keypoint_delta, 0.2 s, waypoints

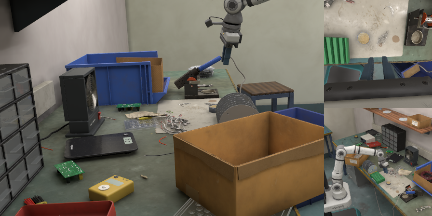R 236 240 1502, -13 97 22, -6 -23 97, 19. Camera 1201, -1 27 96, 100 5 0

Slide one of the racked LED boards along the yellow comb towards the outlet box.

R494497453506502486508507488
